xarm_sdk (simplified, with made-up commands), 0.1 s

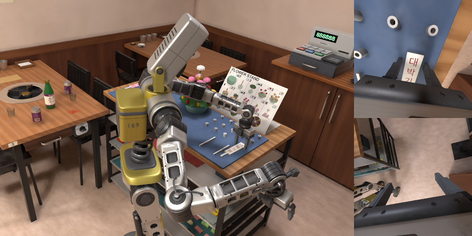R 364 -486 218, 37 21 -91, 49 -87 0, 110. L 552 127 22, 0 0 -100, 45 -90 0, 54. Base. Camera -209 -1141 1000, 25 83 -51, 97 -25 7
right.set_servo_cartesian([363.5, -486.5, 218.3, -179.9, -25.1, 29.1])
right.set_gripper_position(850)
left.set_servo_cartesian([551.6, 127.0, 22.4, -179.9, 0.0, 26.4])
left.set_gripper_position(420)
base.move(0.0, 0.0, 0.0)

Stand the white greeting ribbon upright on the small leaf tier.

left.set_servo_cartesian([551.4, 126.9, 22.2, -180.2, -0.2, 26.5])
left.set_gripper_position(242)
